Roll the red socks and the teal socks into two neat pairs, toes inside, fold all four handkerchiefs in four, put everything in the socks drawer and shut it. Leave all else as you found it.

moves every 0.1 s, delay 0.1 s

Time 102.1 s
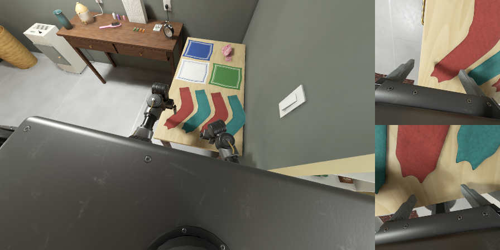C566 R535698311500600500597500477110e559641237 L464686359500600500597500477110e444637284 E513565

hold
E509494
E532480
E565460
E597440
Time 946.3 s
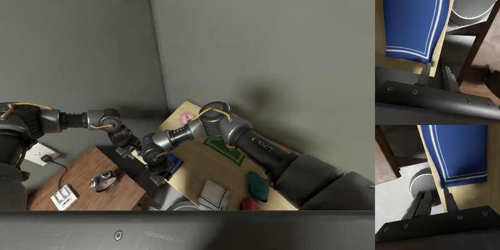C552 R475671296500600500560500580031e527580319 L424671328500600500448500415032e376571309 E500552

R530496512 L507498508499482500500
R529495511e524492512 L506498507499482500500
R528494510e522483513 L504498505499482500500
R527495510500499500500e523483512 L504498505499482500500
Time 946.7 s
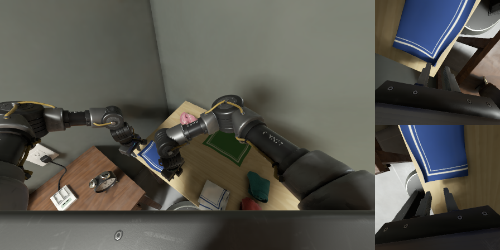C552 R486668300500600500560500580031e536575323 L426670330500600499472499404032e378571309 E500552

R528495510 L504498506500482500503
R530496511 L506498506500482500500
R529495511500499500500 L506498506499483500500
R528495511 L505498506499483500500
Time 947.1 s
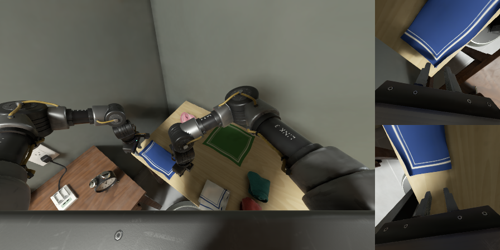C552 R498667305499600500559500581031e548572327 L428670333501600498498498400035e379572310 E500552

R527495510 L505498505500482499500
R527495510 L505498505500482499500
R528495510500499499500 L504497506499482500500
R529495511 L505497507499483500500
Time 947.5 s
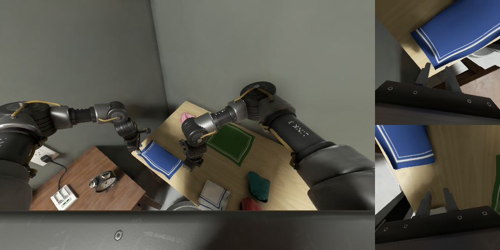C552 R510664309500600500558500581031e561569329 L430669335502600497524497403035e381573311 E500552

R529495511e529490502 L505498506499483500500
R528495510e529490501 L505498506499482500500
R528495510500499500500e529492499 L505498506500482500503
R528495510e530493498 L505498505500483500500
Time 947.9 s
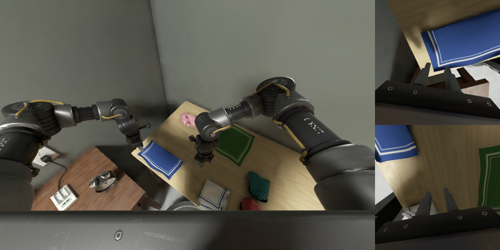C552 R520663313500600500558500582031e570566329 L432668338503600497546496411035e382574312 E500552

R528495510e528492497 L505498505499483500500
R528495510e528492496 L505498506499482500500
R528495511500499500503e529491495 L505498507500482500500
R528496510 L505498506500482500500
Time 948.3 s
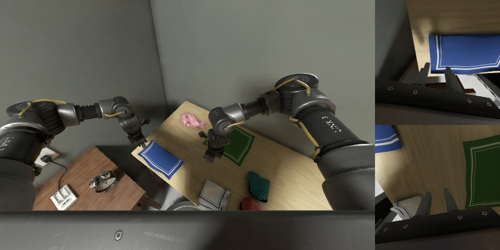C552 R532661317500600500557500582031e583563328 L434667340503600497567495426038e384575313 E500552

R526495509 L505498506499484500500
R517497506 L503498503499490500500
L501499501500496500500
L499500500
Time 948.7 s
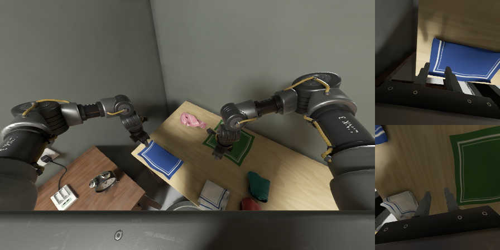C552 R540659321500600500556500583034e593560326 L435667342504600497580495440038e385575314 E500552

hold
hold
hold
hold
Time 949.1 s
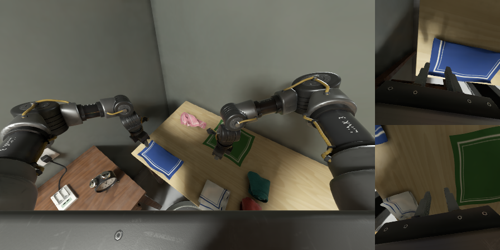C552 R541659321500600500556500583034e593560326 L436667342504600497580495440038e386575314 E500552

L500512501500499500500e503504501
L499525503500498500500e506511500
L499531503500498499500e507516499
L500528503500498499500
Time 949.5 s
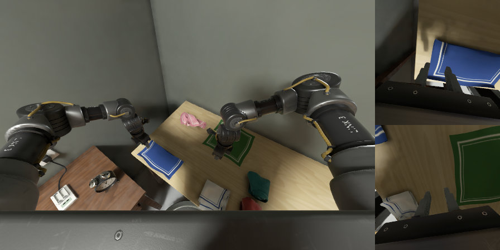C552 R541659320500600500556500583034e593560326 L435675343505600497581494442038e388579314 E500552

R500500500 L500521501
L500513500
hold
L500501500500500500493
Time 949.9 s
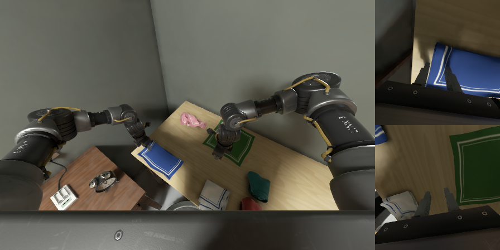C552 R540659321500600500556500583034e593560326 L435681343505600497582494442038e389583314 E500552

L501501499
L503501498500500500486
L504501497
L505501496500500500490
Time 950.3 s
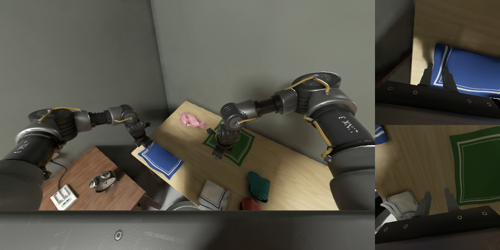C552 R541659321500600500556500583034e593560326 L436681343505600497582495443024e390583314 E500552

L505501496499500499490
L504501497499500500493
L504501497500500500493
L505500496500500500493
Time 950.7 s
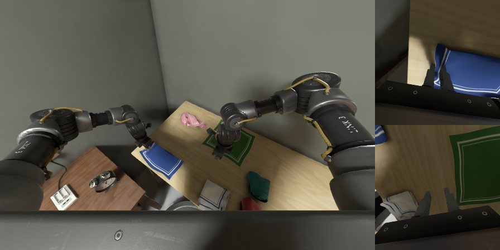C552 R540659321500600500556500583034e593560326 L438681342505600497582494443005e390583314 E500552

L503501497
L502501499500500500495
hold
hold
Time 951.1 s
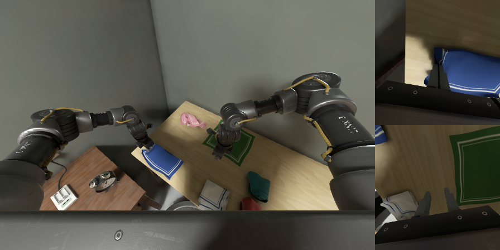C552 R540659321500600500556500583034e593560326 L439681341505600497582494443002e390584314 E500552

hold
L505491497502500502500
L511481493504500505500
L517473489504500505500e510485511
L518473487502500504500e513479514
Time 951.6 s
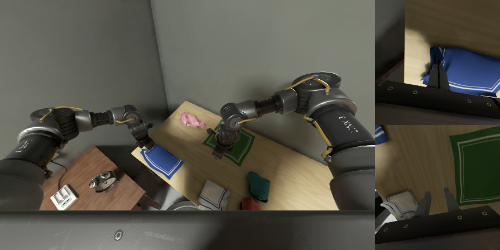C552 R541659320500600500556500583034e594560326 L442676339501600500582500443002e392580316 E500552

L512482491501500503500e510483511
L505493496
hold
hold
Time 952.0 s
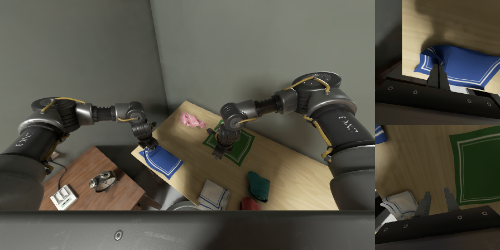C552 R540659321500600500556500583034e593560326 L446669336497600502582503443002e395576319 E500552

hold
L500500500
hold
L499501500
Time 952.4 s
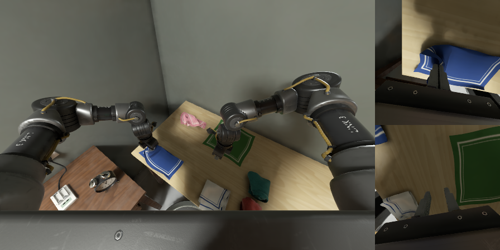C552 R540659321500600500556500583034e593560326 L446670336497600502582503443002e395576319 E500552

L491509506498500497500
L481520514496500495500
L478524516497500495500
L482520513500500498510
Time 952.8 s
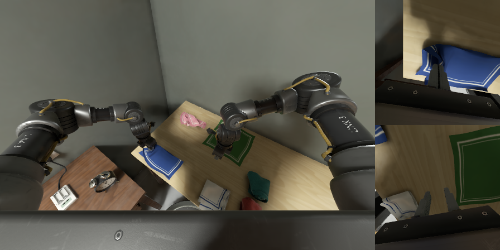C552 R540659321500600500556500583034e593560326 L441675340502600498582497443002e391579316 E500552

L489512507501500500506
L495504503501500500504
L498500501500500500500
L498500501500500500514
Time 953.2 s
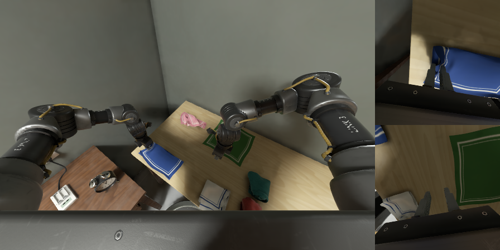C552 R540659321500600500556500583034e593560326 L437679342503600498582497443012e390580315 E500552

L498499502
L497498502500500500514
L497497502
L497497502
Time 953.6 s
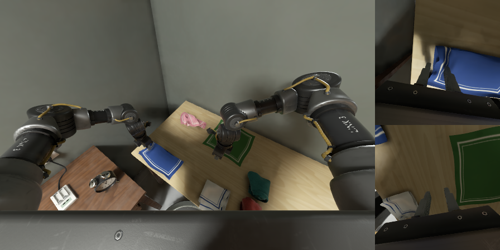C552 R541659321500600500556500583034e593560326 L436679343503600498582496442039e390580315 E500552

L498498502
hold
hold
hold
